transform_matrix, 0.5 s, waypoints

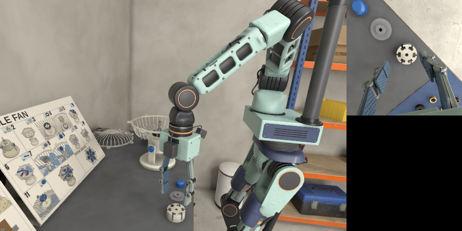R 386 408 80, -1 -2 -100, -86 51 0, 68. Base. Camera 369 941 449, 7 -96 -26, -99 -10 7
matrix: -0.513 -0.858 -0.008 0.386 -0.858 0.513 -0.017 0.408 0.019 -0.002 -1.000 0.080; gripper: 0.068
base: 0.000 0.000 0.000

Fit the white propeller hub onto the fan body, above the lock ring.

matrix: -0.518 -0.855 -0.005 0.379 -0.855 0.518 -0.008 0.412 0.009 0.000 -1.000 0.025
